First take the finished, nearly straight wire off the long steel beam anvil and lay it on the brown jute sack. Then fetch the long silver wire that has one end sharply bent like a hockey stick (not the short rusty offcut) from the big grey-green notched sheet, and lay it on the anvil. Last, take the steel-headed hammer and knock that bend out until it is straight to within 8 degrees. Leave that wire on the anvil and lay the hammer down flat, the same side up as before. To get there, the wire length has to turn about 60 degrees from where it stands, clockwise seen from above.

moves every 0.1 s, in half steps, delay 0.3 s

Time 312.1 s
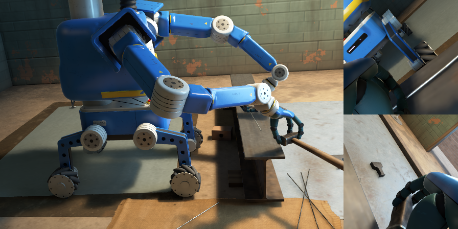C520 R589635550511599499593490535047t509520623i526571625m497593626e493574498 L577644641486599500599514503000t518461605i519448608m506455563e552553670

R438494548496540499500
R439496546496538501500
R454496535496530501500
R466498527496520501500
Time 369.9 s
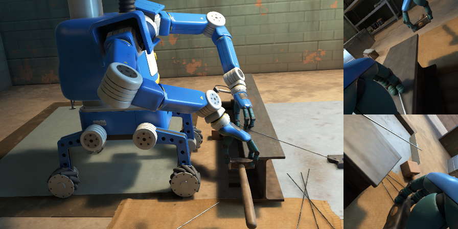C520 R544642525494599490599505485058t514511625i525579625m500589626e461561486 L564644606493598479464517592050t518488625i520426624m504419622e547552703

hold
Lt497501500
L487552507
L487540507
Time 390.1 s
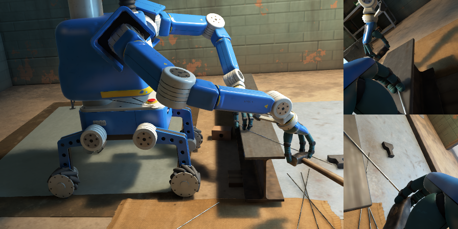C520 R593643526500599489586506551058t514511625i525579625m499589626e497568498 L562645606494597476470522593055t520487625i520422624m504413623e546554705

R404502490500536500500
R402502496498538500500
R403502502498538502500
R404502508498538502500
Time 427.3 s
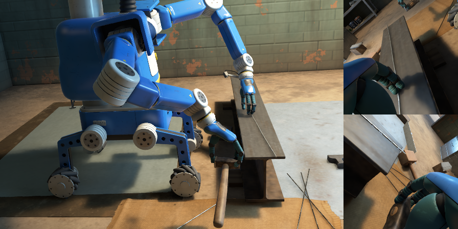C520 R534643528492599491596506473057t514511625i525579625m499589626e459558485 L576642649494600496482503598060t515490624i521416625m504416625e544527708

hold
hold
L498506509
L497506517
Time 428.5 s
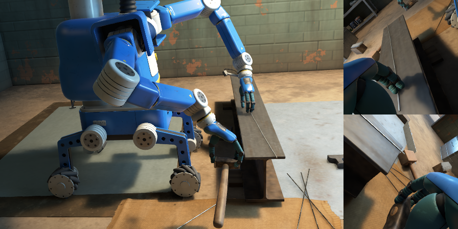C520 R534643528492599491596506473057t514511625i525579625m499589626e459558485 L576642656494600495482504598060t515490624i521416625m504414626e542528712

hold
hold
L498498502
L498488502e496492503
L498472502m500501500e491482508
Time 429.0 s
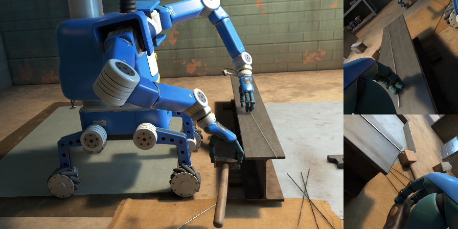C520 R534643528492599491596506473057t514511625i525579625m499589626e459558485 L576642658494600496482503598059t515490624i521416625m504416625e541528714

L498456502m500498500e485472515
L496446511497494496500e473470531
L494440520493484493500e460468546
L491430530488476492500
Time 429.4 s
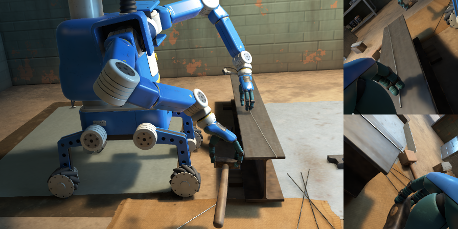C520 R534643528492599491596506473057t514511625i525579625m499589626e459558485 L576639658494600496482503598058t515490624i521416625m504418625e540526715

L490420534486472490500
L489418539486468488500
L487422541486466488500
L488434543484466489500
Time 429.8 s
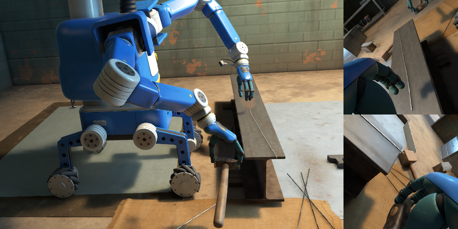C520 R534643528492599491596506473057t514511625i525579625m499589626e459558485 L575628661498600492473507596059t515490624i521416625m504416625e532519724

L488444543484466489500
L489458541484468489500
L489466537486470488500
L490478534488472490500
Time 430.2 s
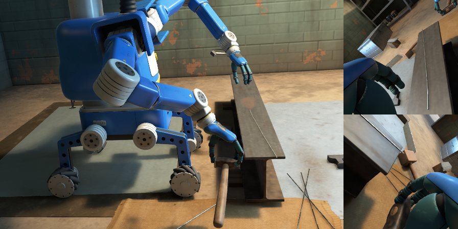C520 R534643528492599491596506473057t514511625i525579625m499589626e459558485 L573612669508598483454519587059t515490624i521416625m504416625e514514738

L491484528490478492500
L495492519495486495500
hold
hold
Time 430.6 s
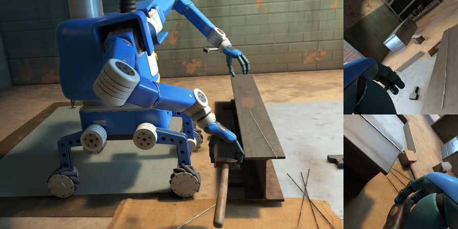C520 R534643528492599491596506473057t514511625i525579625m499589626e459558485 L572605675520595477439531573059t515490624i521416625m504416625e497519748

hold
L498502500
hold
hold
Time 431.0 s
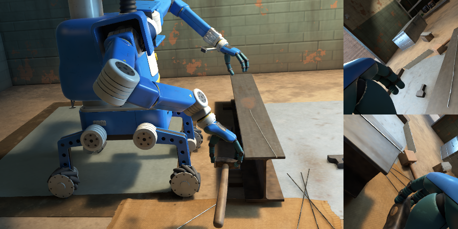C520 R534643528492599491596506473057t514511625i525579625m499589626e459558485 L571603678523594476435533569059t515490624i521416625m504416625e492521750

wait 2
R512498486 L500502500
R525500469
R546504442
R562510429498496500500 L498502500
R582522428500490498500
R591536444499486496500
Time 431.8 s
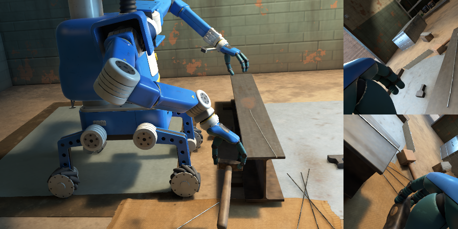C520 R537643525492599491596506473057t514511625i525579625m499589626e460557485 L572604678523594476435533569059t515490624i521416625m504416625e492521750

R588558461499484496500
R575574476499484496500
R551592488e544572528
R528600499499494496500
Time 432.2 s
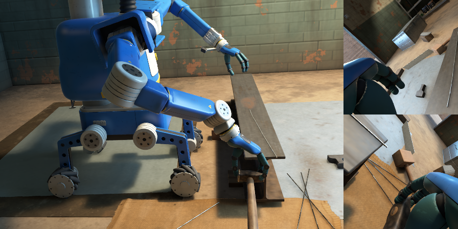C520 R553650512493599492598505480057t514511625i525579625m499589626e465560486 L571604677523594476435533569059t515490624i521416625m504416625e492521750

R513602504498498498500
R505594505
R503576506
R501562504
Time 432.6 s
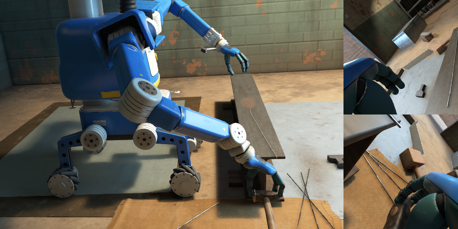C520 R562668510495600492599504486057t514511625i525579625m499589626e473573491 L571604677523594476435533569059t515490624i521416625m504416625e492521750

R500550502
R498540500
R498524502
R500508500
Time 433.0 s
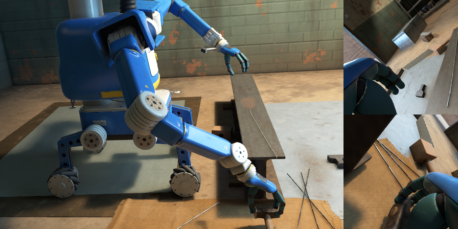C520 R563683510495600492599504486057t514512625i525579625m499589626e475585497 L571604677523594476435533569059t515490624i521416625m504416625e492521750

hold
hold
hold
hold
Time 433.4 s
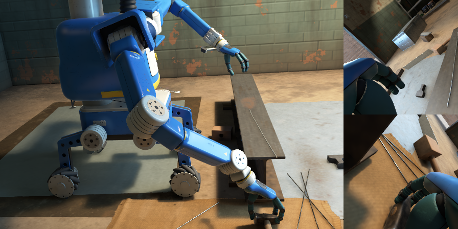C520 R563688510495599491599504486057t514512624i525579625m500589626e476589500 L571604677523594476435533569059t515490624i521416625m504416625e492521750

hold
R500492502
R500490502502500500500
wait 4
R500498500
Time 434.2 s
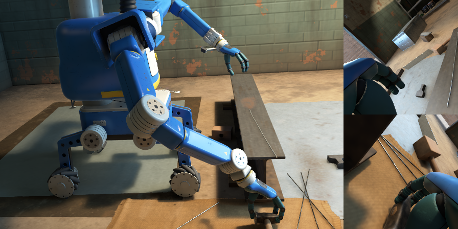C520 R563687510495600492599504486057t514512624i525579625m500589626e476589499 L571604677523594476435533569059t515490624i521416625m504416625e492521750

R500502500
R500504502
R500504502
R500504502
R500504500
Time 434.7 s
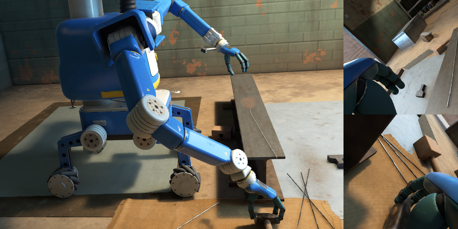C520 R563688510495600492599504486057t514512624i525579625m500589625e476589500 L571604677523594476435533569059t515490624i521416625m504416625e492521750

R500504500
R500504500
R498506500
R498508500
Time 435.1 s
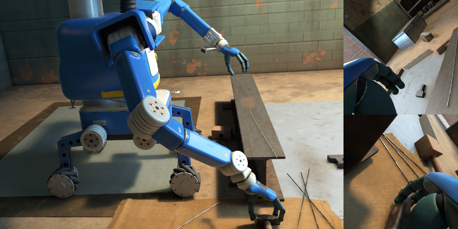C520 R563689511495600492599504486057t514512624i525579625m500589625e477590500 L571604677523594476435533569059t515490624i521416625m504416625e492521750

R500496500500500500500
R498496500
hold
hold
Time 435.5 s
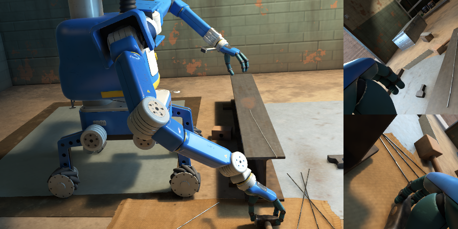C520 R563690511496600492599503486057t514512624i525579625m500589625e476591501 L571603678523594476435534569059t515490624i521416625m504416625e492521750

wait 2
R498500500
R498502500
R498504500
R498506500i497483497m504486498
R498506500t503522498i497492500m504492499
Rt501498503i498509503m503503501
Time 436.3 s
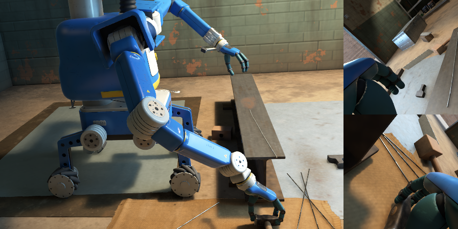C520 R563690511496600492599503486057t514512624i525579625m500589625e476591501 L571604677523594476435533569059t515490624i521416625m504416625e492521750

Rt501484501i499520501m503512501
Rt501479498i499521499m503513500
Rt501482497i497517496m503512499
Rt500492498i497506498m503505499
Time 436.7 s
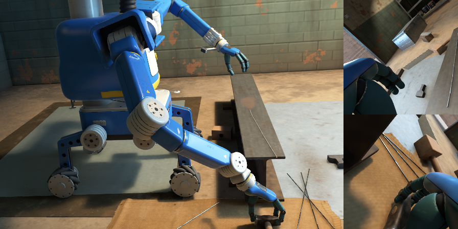C520 R563690510496600492599503486059t514511626i525582627m500590625e476591501 L571603678523594476435534569059t515490624i521416625m504416625e492521750

Ri497501500m502500500
hold
R500500500m500498500
hold
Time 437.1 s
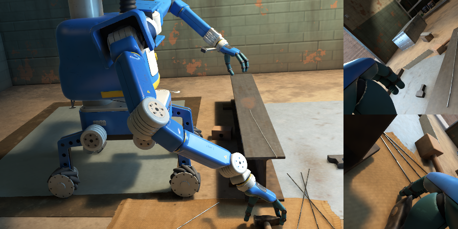C520 R563690511495600492599503486096t515491624i522603625m504604625e476591501 L571604678523594476435533569059t515490624i521416625m504416625e492521750

Rm500498500
R502494500t500498499i500503499m500502500
R504482499
R504468497m500503500
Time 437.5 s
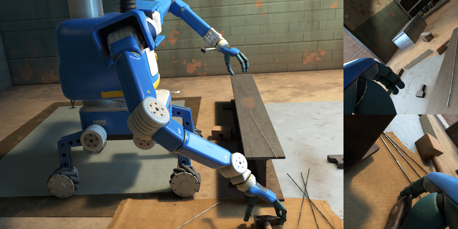C520 R563690510495600492599504486096t515491624i521602625m504603625e477591501 L571604677523594476435533569059t515490624i521416625m504416625e492521750

R503456495m500501500
R499440492t500499500
R492420489499500496500
R483402485500498492500
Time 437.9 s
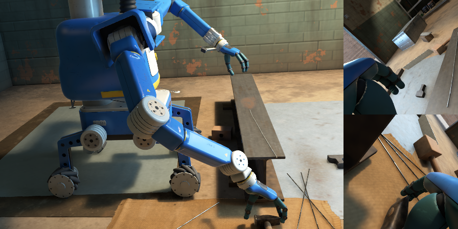C520 R563688510495600492599504486096t515489623i521605624m504605625e476589500 L571604677523594476435533569059t515490624i521416625m504416625e492521750

R474394479502498487500
R467392476503498483500e444418460
R463394474503498481500
R462394473503498481500
